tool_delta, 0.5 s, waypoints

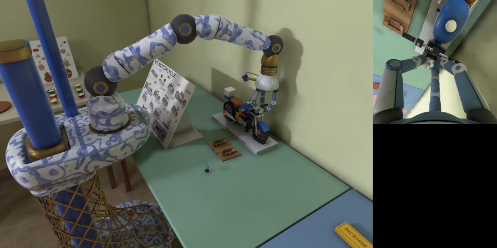R 299 508 888, -1 100 -6, 90 4 42, 11, tips 0 -28 145, 5 3 144, -5 4 145. Base. Camera 674, -2 54 84, 100 3 0

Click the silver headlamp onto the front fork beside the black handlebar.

R504501497500501500489t500511497i490495494m512492493 B500500500
